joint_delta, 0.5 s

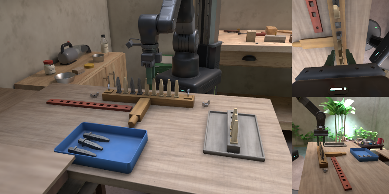R joints -20 23 109 0 48 -95, 419 61 105, 0 0 -100, -91 -42 0, 34. Torso joints 463. Base. Camera 1161 692 469, -68 -61 -41, -65 76 -4

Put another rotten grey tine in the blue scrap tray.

R578491459499551422500
